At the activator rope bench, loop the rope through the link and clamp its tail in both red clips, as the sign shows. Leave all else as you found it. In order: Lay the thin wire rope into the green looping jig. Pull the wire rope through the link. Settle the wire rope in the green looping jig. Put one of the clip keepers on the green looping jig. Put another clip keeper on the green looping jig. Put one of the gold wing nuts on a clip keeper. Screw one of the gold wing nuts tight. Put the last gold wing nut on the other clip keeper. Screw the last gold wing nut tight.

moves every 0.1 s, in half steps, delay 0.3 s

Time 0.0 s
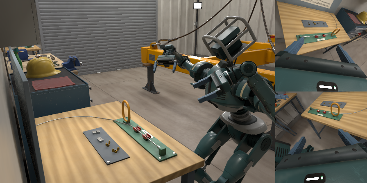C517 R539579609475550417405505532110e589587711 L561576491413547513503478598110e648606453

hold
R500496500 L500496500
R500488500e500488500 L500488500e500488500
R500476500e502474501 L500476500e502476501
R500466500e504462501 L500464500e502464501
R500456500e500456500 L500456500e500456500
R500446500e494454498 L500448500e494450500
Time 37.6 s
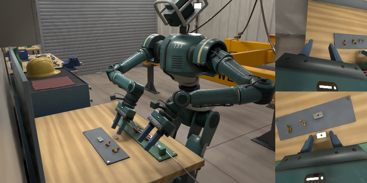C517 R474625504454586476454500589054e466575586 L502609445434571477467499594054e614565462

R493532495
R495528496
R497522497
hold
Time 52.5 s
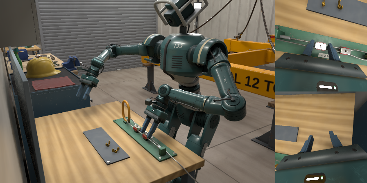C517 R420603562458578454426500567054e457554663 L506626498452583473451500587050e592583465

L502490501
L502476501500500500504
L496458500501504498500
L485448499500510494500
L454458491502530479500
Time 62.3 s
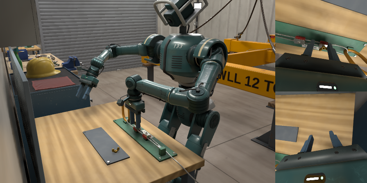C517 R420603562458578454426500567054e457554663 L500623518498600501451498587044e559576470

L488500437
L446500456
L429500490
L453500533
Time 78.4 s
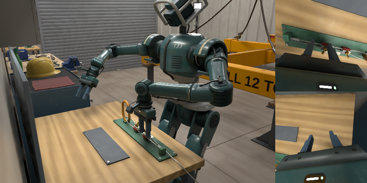C517 R420603562458578454426500567054e457554663 L508623496498600499451500587044e576565460

L494502438
L452500445
L431498484
L441500526
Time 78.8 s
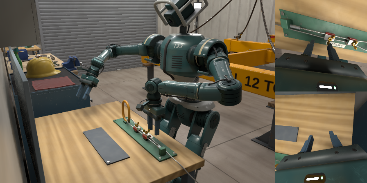C517 R420603562458578454426500567054e457554663 L516623491498600499451500587044e586564459

L487500557
L532500562
L565500531
L569502494
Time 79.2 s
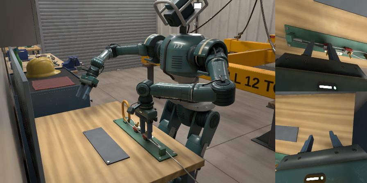C517 R420603562458578454426500567054e457554663 L505623492499600499451500587044e575566460

L533500453
L488502436
L447500454e470490501
L429500490e439498509
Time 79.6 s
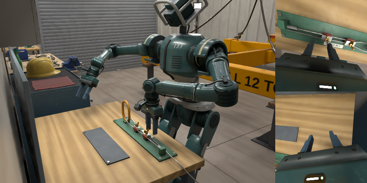C517 R420603563458578454426500567054e457554663 L517623496498600499451500587044e585565459

L449500532
L492500561
L541500554
L569502527
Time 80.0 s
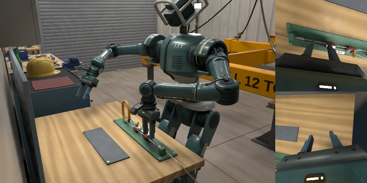C517 R420603562458578454426500567054e457553663 L506624491499600499451501587043e576565460

L560502482
L525500445
L476500439
L440500455
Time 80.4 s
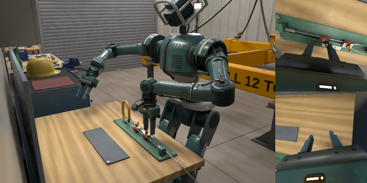C517 R420603563458578454426500567054e457554663 L516624497498600499451500587044e583565459

L434500500
L454500540
L503500559
L546500554
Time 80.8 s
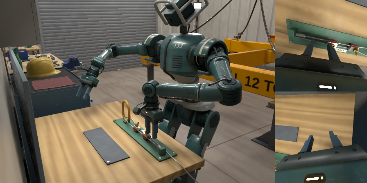C517 R420603562458578454426500567054e457554663 L509624488499600499451500587044e579565460

L567502515
L559500474
L515500444
L469500437e495484496
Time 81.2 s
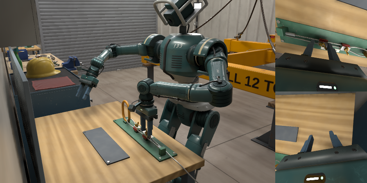C517 R420603562458578454426500567054e457554663 L513624498498600499451500587044e580566460

L436500467e454494504
L431500506
L473502543
L514500553
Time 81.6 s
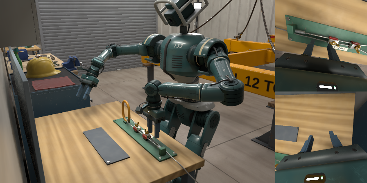C517 R420603562458578454426500567054e457554663 L510624488499600499451500587044e581564459

L531500537
L525500518
hold
hold
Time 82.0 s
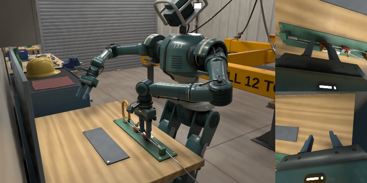C517 R420603562458578454426500567054e457554663 L509624496498600499451500587044e577565460

hold
L491504507500500500486
L482508514500500500460
L485508511500500500461
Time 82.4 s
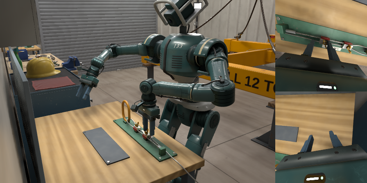C517 R420603562458578454426500567054e457554663 L511624497498600499451500587044e578566460

L492506503
L498504499
L500502500500506500500
L500502500500536500500
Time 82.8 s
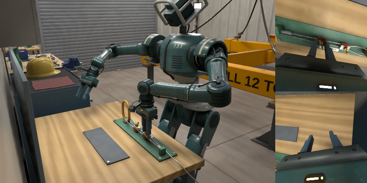C517 R420603562458578454426500567054e457554663 L508625499499600499451500587013e575567461

L500502500500572500500
L500502500500590500500
L500502500500594500500
L500502500500594500500e497484497
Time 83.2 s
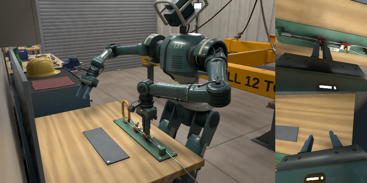C517 R420603562458578454426500567054e457554663 L508625499498600499475501597012e575566461

L500502500500592500500
L500502500498592499500
L500502500498592499500
L500502500500592500500
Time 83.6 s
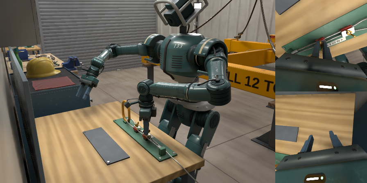C517 R420603562458578454426500567054e457554663 L508625499498600499533501594012e574563460

L498502499500594500500
L498502499500594500500
L498502499497594501500e494482498
L498502499497596501500
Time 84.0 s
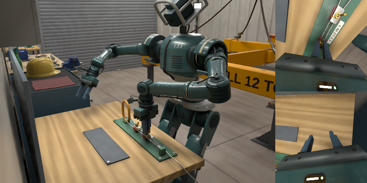C517 R420603562458578454426500567054e457554663 L508625499499600499589501546012e574562460

L498502499499594502500
L498502499500572500500
L498502499499550502500
L498502499499540502500
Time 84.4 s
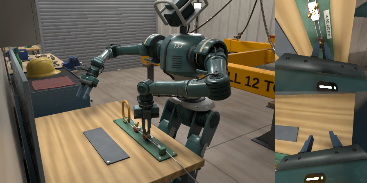C517 R420603562458578454426500567054e457554663 L508625499499600499599501484012e573559460

L498502499499538502500
L498502499499538502500
L498502499499538502500
L498502499497540501500
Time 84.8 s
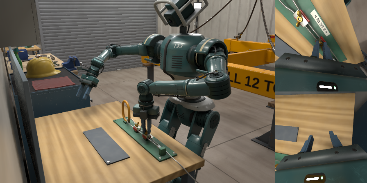C517 R420603563458578454426500567054e457554663 L508625499499600499590501457013e573558460

L498502499498540499500
L498502499499540502500
L498502499499540502500
L500500500500492500500
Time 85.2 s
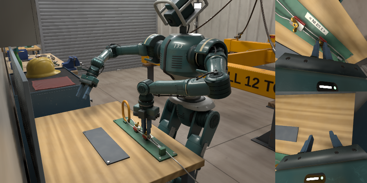C517 R420603562458578454426500567054e457554663 L508625499499600499579500439013e573558460

hold
hold
hold
hold
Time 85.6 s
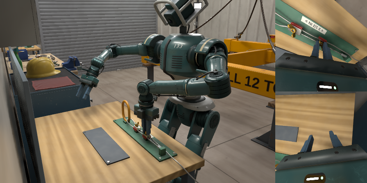C517 R420603562458578454426500567054e457554663 L508625499499600499578500437012e573558459

L500500500500498500524
hold
L500500500500500500500
hold
hold
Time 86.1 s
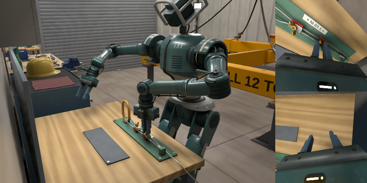C517 R420603562458578454426500567054e457554663 L508625499499600499578500438021e573558459

hold
L500494500
L500484500
L500470500502496501514
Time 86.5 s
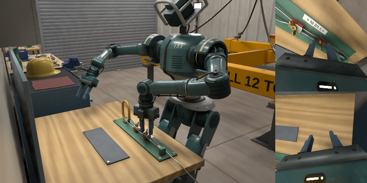C517 R420603562458578454426500567054e457554663 L508625499499600499578500437036e573558459

L503454499506486500500
L508448495515470501500
L515454489526448504500
L519462484536428505500
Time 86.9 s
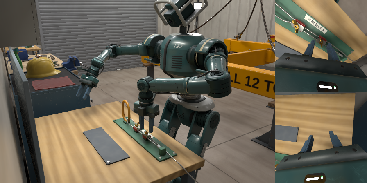C517 R420603562458578454426500567054e457554663 L509619499499600501581501441050e574556459

L518468481541420505500
L514470480541420505500
L514474480541420505500
L515478478540420507500
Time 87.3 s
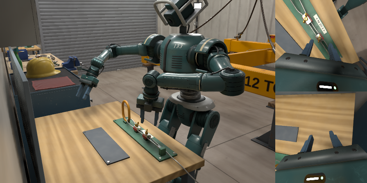C517 R420603562458578454426500567054e457554663 L512611495490597522598513486050e589555457

L514484475538422506500
L513486473539424504500
L511488476535430505500
L510492480528442504500
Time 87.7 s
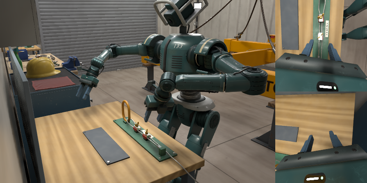C517 R420603562458578454426500567054e457554663 L515606490465585538584511553050e609554459

L508494486518462503500
L504498491513478501500
hold
L500500500500498500500
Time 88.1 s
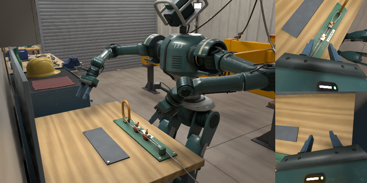C517 R420603562458578454426500567054e457554663 L517604486448577537559500581050e621552463

L500500500
hold
hold
hold
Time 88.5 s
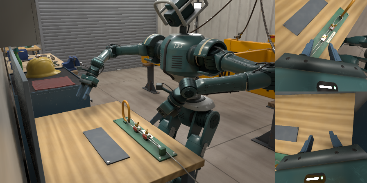C517 R420603562458578454426500567054e457554663 L517604486447577537557500582050e622552463

hold
hold
hold
hold
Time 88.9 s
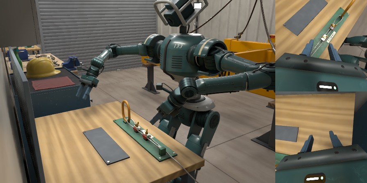C517 R420603562458578454426500567054e457554663 L517604486447577537557500582050e622552463

hold
hold
hold
hold
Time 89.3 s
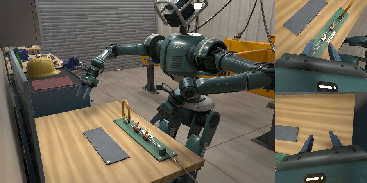C517 R420603562458578454426500567054e457554663 L517604486447577537557500582050e622552463

done
